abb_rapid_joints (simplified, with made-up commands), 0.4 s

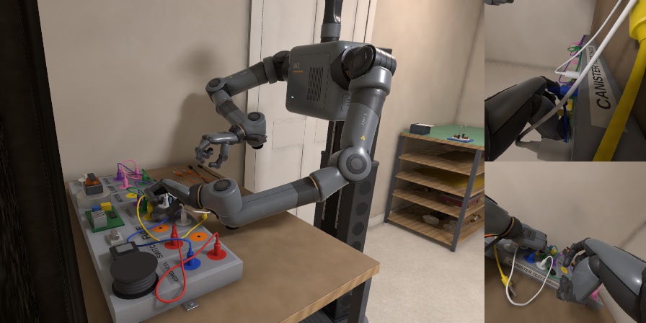R joints 60 40 -100 118 -13 -87 113, 500 21 137, 49 4 -87, 87 4 49, 9, tips 18 28 108, 26 65 108, 6 44 75, -13 40 67. L joints 17 19 -20 63 -52 26 26, 686 121 56, 83 -13 -54, -17 86 -47, 9, tips 16 -28 106, 26 -64 109, 6 -43 75, -13 -41 70. Torso joints 752. Base. Camera 762 864 408, -40 -87 -28, -91 41 4
T_ROB_R: MoveAbsJ [60.3,39.8,-100.0,118.2,-13.2,-87.0,113.3], v10, fine, tool0;
T_ROB_R: g_MoveTo 9.4;
T_ROB_R: Set_thumb [17.5,28.3,107.9];
T_ROB_R: Set_index [25.6,64.6,108.4];
T_ROB_R: Set_middle [5.6,43.9,75.0];
T_ROB_R: Set_ring [-13.1,40.3,66.6];
T_ROB_L: MoveAbsJ [16.6,18.6,-20.5,63.4,-52.4,25.7,26.4], v10, fine, tool0;
T_ROB_L: g_MoveTo 9.0;
T_ROB_L: Set_thumb [15.8,-28.3,106.3];
T_ROB_L: Set_index [25.5,-64.4,108.9];
T_ROB_L: Set_middle [5.6,-43.3,75.4];
T_ROB_L: Set_ring [-13.1,-40.8,69.9];
Set_torso [751.7];
Set_base [0.0,0.0,0.0];

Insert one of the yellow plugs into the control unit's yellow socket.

T_ROB_R: MoveAbsJ [60.3,39.8,-100.0,118.3,-13.2,-87.1,113.2], v10, fine, tool0;
T_ROB_R: Set_thumb [17.6,28.2,108.5];
T_ROB_R: Set_index [25.4,64.5,108.4];
T_ROB_R: Set_middle [5.6,43.9,74.9];
T_ROB_R: Set_ring [-13.4,40.6,67.0];
T_ROB_L: MoveAbsJ [16.1,20.3,-20.4,67.0,-56.2,24.6,33.1], v50, fine, tool0;
T_ROB_L: g_MoveTo 13.3;
T_ROB_L: Set_thumb [24.2,-24.7,106.5];
T_ROB_L: Set_index [25.4,-64.3,108.9];
T_ROB_L: Set_middle [5.6,-44.2,77.7];
T_ROB_L: Set_ring [-13.1,-39.8,66.9];
